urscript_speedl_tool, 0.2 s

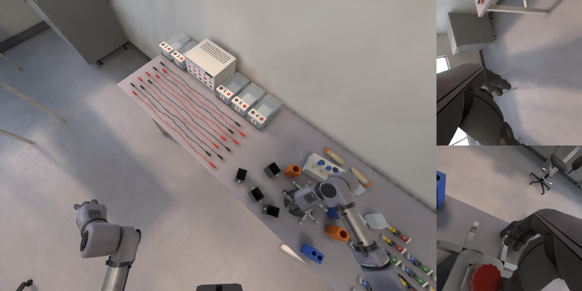R 361 782 38, 14 99 9, -84 17 -52, 49, tips 9 19 124, 24 82 126, 5 83 125, -11 41 66, -27 38 59. L -450 654 -41, -68 63 -36, 24 -27 -93, 96, tips 15 12 123, 26 -105 124, 5 -106 125, -16 -106 122, -40 -102 103. Base. Camera 917, 0 93 36, 100 0 0

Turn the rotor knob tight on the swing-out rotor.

speedl(in_tool([0.041, -0.044, 0.008, 0.00, 0.00, 0.00]), a=5) # right
rq_move(93) # right
set_thumb([0.010, -0.022, -0.002]) # right
set_index([0.000, 0.000, 0.000]) # right
set_middle([0.000, 0.000, 0.000]) # right
set_ring([0.000, 0.000, 0.000]) # right
set_little([0.000, 0.000, 0.000]) # right
speedl(in_tool([0.000, 0.000, 0.000, 0.00, 0.00, 0.00]), a=5) # left
rq_move(0) # left
set_thumb([0.000, 0.000, 0.000]) # left
set_index([0.000, 0.000, 0.000]) # left
set_middle([0.000, 0.000, 0.000]) # left
set_ring([0.000, 0.000, 0.000]) # left
set_little([0.000, 0.000, 0.000]) # left
set_base([0.000, 0.000, 0.00])
